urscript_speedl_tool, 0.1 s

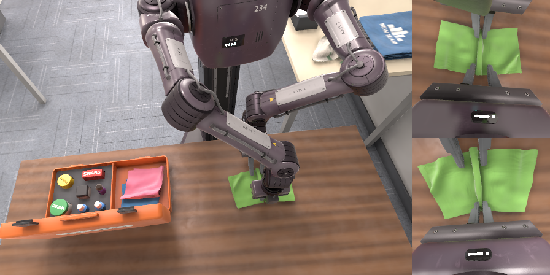R 183 925 307, 0 100 5, 99 0 12, 8. L 164 920 400, 7 82 -57, -99 0 -12, 27. Base. Camera 939, -1 86 51, 100 2 0

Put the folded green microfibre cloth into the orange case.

speedl(in_tool([0.000, 0.000, 0.000, 0.00, 0.00, 0.00]), a=5) # right
rq_move(244) # right
speedl(in_tool([-0.006, 0.003, 0.002, 0.00, 0.00, 0.00]), a=5) # left
rq_move(193) # left
set_base([0.000, 0.000, 0.00])
